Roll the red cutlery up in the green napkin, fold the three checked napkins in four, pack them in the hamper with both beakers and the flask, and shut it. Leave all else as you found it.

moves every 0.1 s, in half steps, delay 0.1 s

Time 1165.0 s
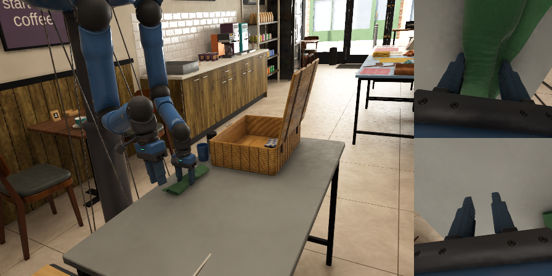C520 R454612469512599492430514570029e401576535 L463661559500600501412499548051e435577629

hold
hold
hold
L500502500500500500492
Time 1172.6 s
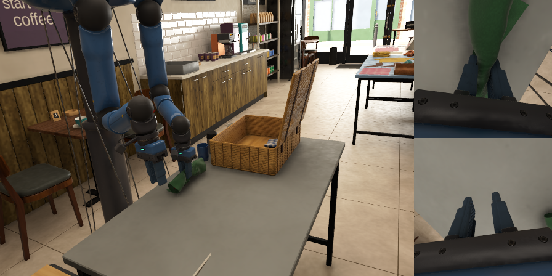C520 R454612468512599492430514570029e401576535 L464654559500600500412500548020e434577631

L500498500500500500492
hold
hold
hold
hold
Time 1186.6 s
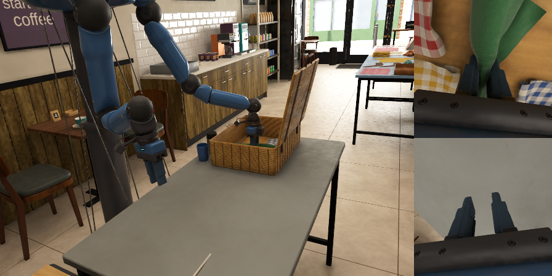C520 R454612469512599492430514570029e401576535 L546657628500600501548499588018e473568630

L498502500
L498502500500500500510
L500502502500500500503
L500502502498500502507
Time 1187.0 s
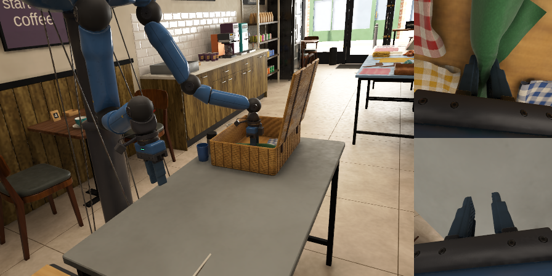C520 R454612469512599492430514570029e401576535 L546657628500600501548499588027e472568630

L503502505
L505500505500500500500
L503502507500500500503
L503502507500500500509
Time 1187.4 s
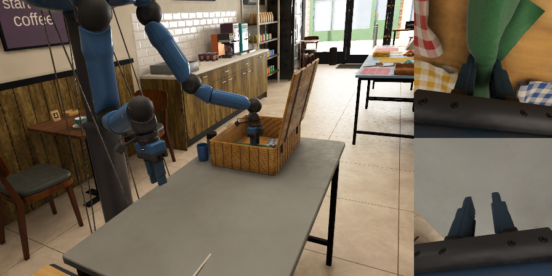C520 R454612468512599492430514570029e401576535 L547658629500600500548500588029e473567630

L503500505
L503500505500500500505
L503502507
L503500507500500500505
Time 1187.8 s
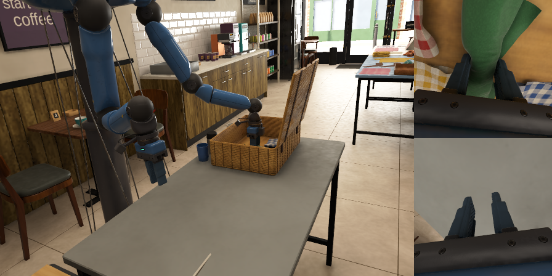C520 R454612468512599492430514570029e401576535 L547658630500600500548500588039e475567631

L503498505
L503500505
hold
hold
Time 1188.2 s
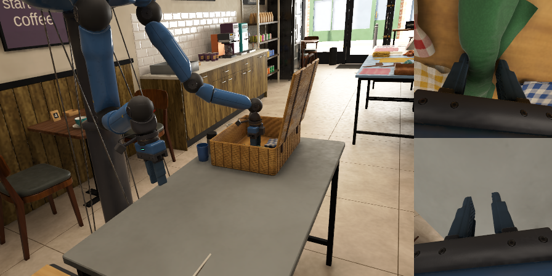C520 R454612469512599492430514570029e401576535 L548658631500600500548500588044e476566631

hold
L498494498500500500509
L497488495500500500513
L495480495
L497472495
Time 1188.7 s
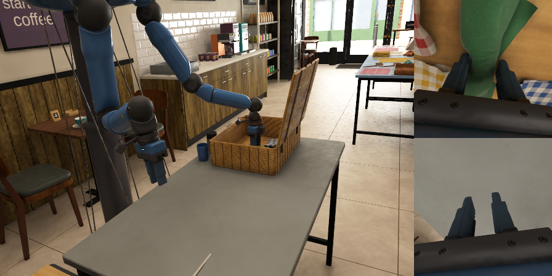C520 R454612469512599492430514570029e401576535 L548657631500600500548500588044e474567631

L498466498
L500466500500500500504
L500468500
L500474500
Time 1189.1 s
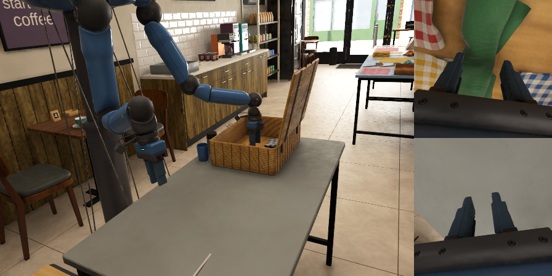C520 R454612469512599492430514570029e401576535 L548649630500600500548500588058e470569631

L500486500
hold
hold
L494488499500500500503
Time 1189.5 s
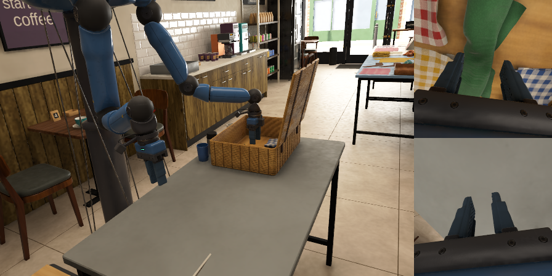C520 R454612469512599492430514570029e401576535 L547647630500600500548500588058e470569631

L488474498500500500506
L480458496
L475442495500500500504
L469430493
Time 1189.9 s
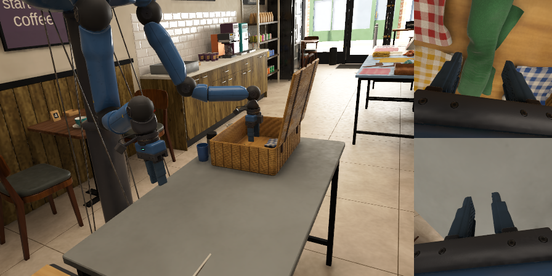C520 R454612469512599492430514570029e401576535 L545641630500600500548500588064e466571631

L461428492500500500504
L445436490
L429450487
L415470484
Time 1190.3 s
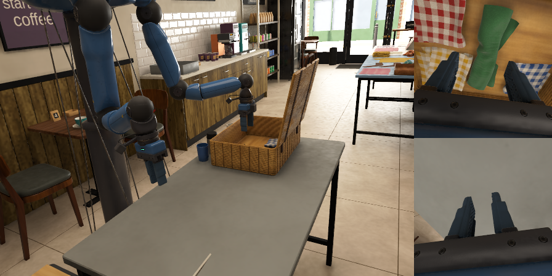C520 R454612469512599492430514570029e401576535 L536626628501600500548500588072e456574631

L408484483500500502504
L406492482
L406494482
L406494480
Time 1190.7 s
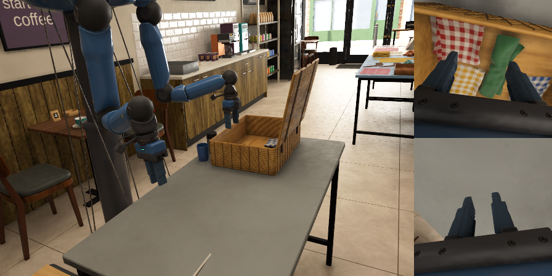C520 R454612469512599492430514570029e401576535 L517621624500600500548500588076e438577631

L406494482500500500504
L410502483
L417514485
L435530488
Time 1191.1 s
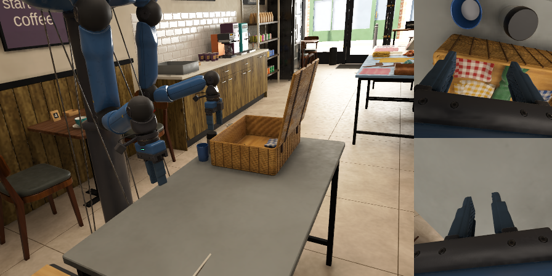C520 R454612468512599492430514570029e401576535 L494621620501600500548499588080e414574635

L452546494
L466552497
L474550497
L480538498
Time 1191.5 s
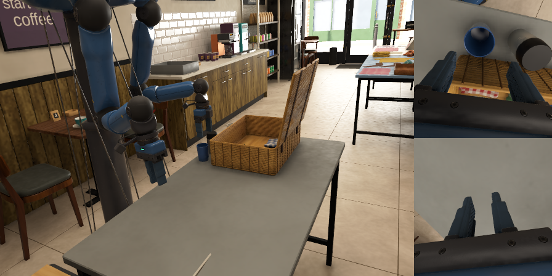C520 R454612469512599492430514570029e401576535 L484631618500600500548500588080e405572639

L486524497
L492512498
hold
hold
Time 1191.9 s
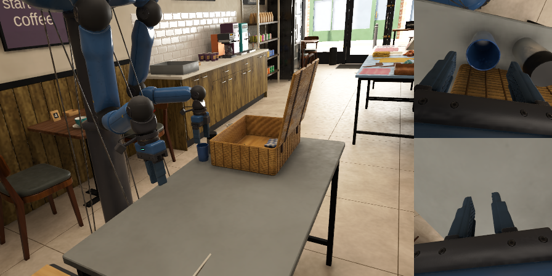C520 R454612469512599492430514570029e401576535 L481635618500600500548500588080e404571640

hold
hold
L500512500
L500524500
L500530500
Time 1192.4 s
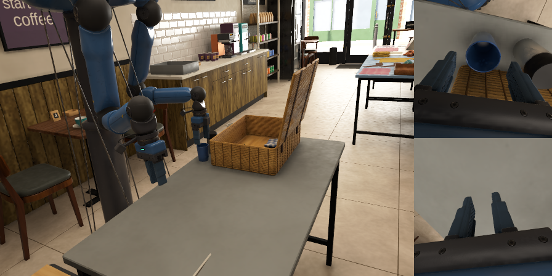C520 R454612469512599492430514570029e401576535 L481637618500600500548500588080e404571640

L500534500
L500536500
L500536500
L500536500
